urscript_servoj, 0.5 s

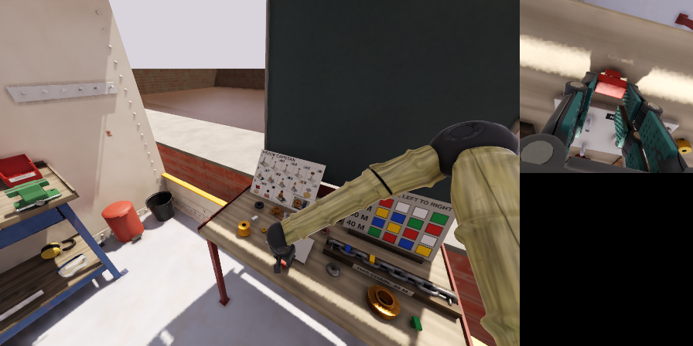R joints 113 12 48 123 -106 -59 -45, 583 28 863, 30 -11 -95, 37 93 1, 33. Torso joints 674. Base. Camera 137 22 1546, 83 21 -52, 25 -97 0
servoj([1.9805, 0.2061, 0.8429, 2.1518, -1.8574, -1.0354, -0.7858])
rq_move(181)
set_torso([0.674])
set_base([0.000, 0.000, 0.0000])

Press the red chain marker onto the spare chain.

servoj([2.0969, 0.3107, 0.8797, 2.1964, -1.6880, -1.0983, -0.7651])
rq_move(255)
